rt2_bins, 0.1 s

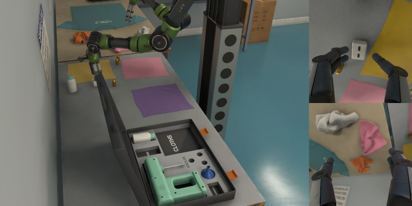R 278 -549 243, 18 -29 -94, 36 91 -21, 126, tips 0 -75 146, 12 74 147, -12 74 147. L 556 -89 59, 0 0 -100, 28 -96 0, 56, tips 0 37 145, 12 -36 147, -12 -36 147. Base. Camera 563 1454 884, -18 -81 -56, -98 22 0

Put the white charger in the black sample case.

0 128 128 128 128 128 128 0 128 128 128 128 128 128 128 128 128 128 128 128 128 128 128 142 128 128 128 128 128 128 128 128 128 128 128 128
